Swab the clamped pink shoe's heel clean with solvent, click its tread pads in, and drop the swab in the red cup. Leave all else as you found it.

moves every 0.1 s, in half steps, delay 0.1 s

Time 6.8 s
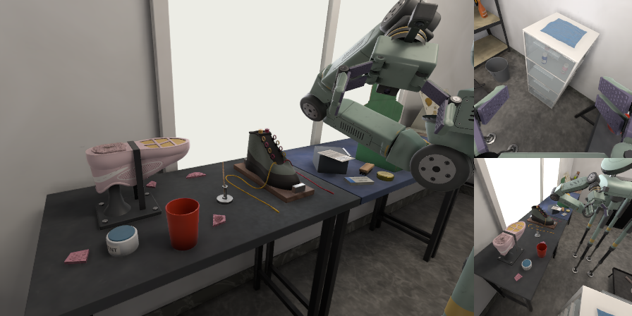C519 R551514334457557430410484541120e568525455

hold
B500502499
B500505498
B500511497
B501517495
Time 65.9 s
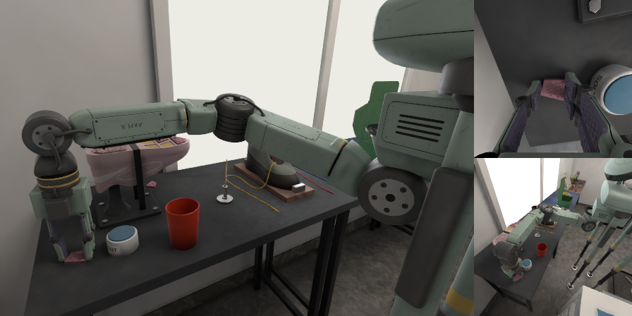C519 R420590356500600500594500535035e500529400

R500454500500482500500
R502442502500474500500
R502440504500468500500
R505438508500466500500
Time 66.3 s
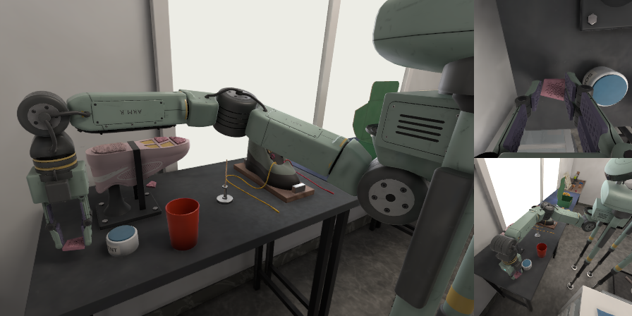C519 R421580356499600500587500549035e500525400

R507436508502464500500
R511438511502464500500
R513436515500464500500
R515438519500464500500
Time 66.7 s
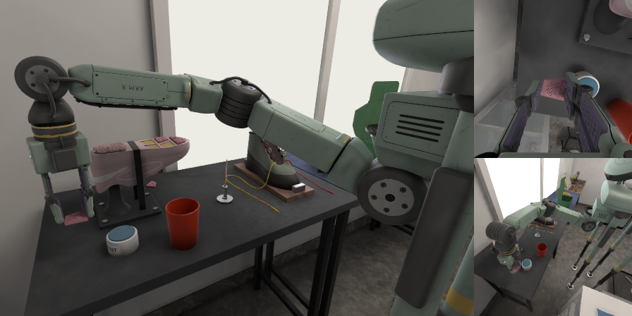C519 R423566359499600501571500571035e502520399

R518442523502464500500
R520442527502464500500
R522444528500464498500
R525446534500464498500
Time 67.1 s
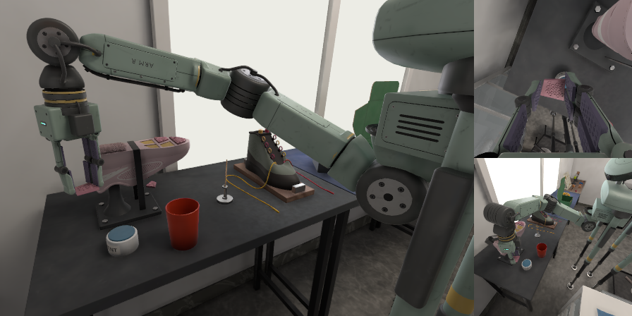C519 R427553364498600501548500587035e506514401

R523450536502464500500
R523456540502464500500
R521460545502464500500
R520466551502464498500
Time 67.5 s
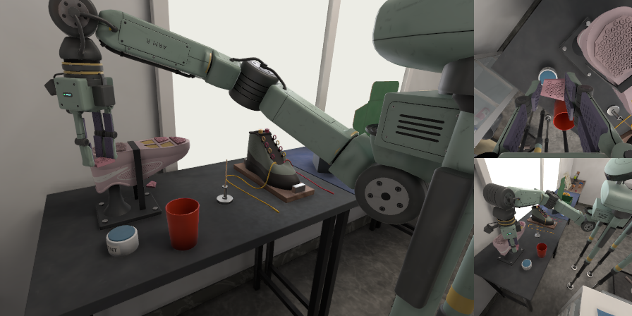C519 R432542372498600501523499597035e511510405

R520474555500464498500
R516482559500464498500
R515488563500466500500
R515494569500464500500
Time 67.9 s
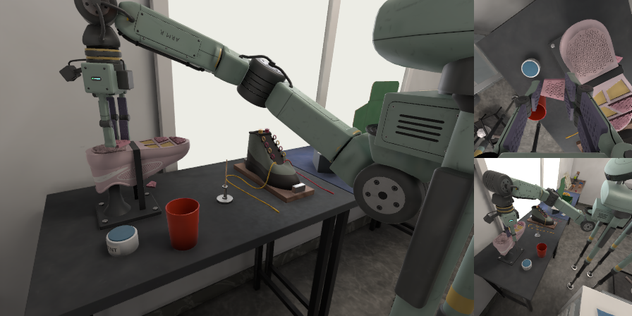C519 R436536385499600501495499600035e516509410

R513498571502464498500
R511502571502464498500
R509506570500464500500
R509508566500464500500
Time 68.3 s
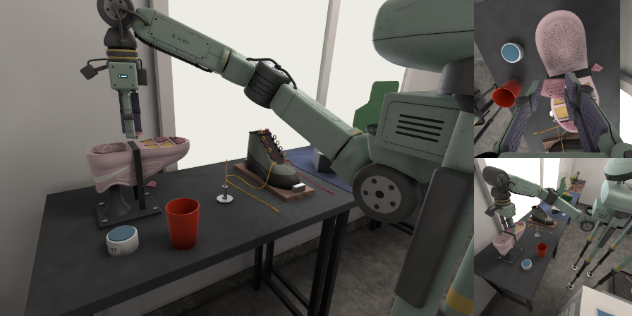C519 R439536400499600501468499595035e520510416

R508510558500464498500
R505512544502464498500
R504514532500464498500
R504516522500464500500
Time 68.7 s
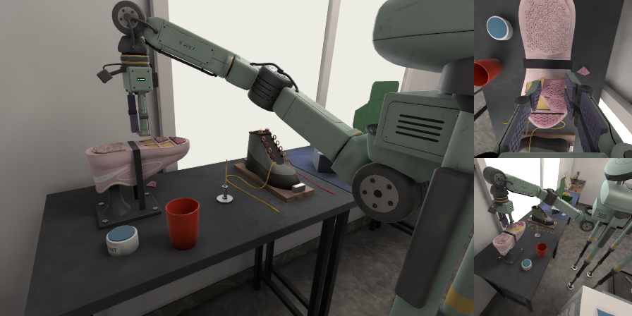C519 R440539412500600500443500582035e523513420

R501516512500468500500
R500510504500482500500
R500502500500494500500
R500500500
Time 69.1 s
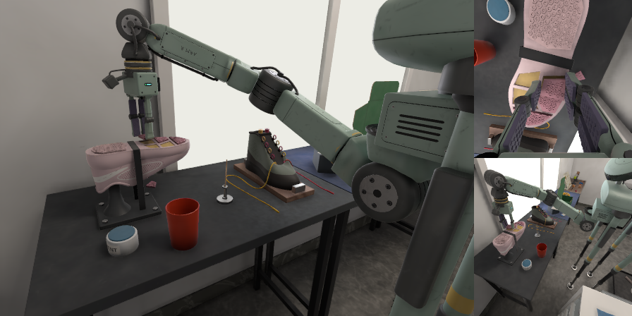C519 R441541414500600500429500570035e524515422

hold
hold
R500506500
R502512500
R502514500
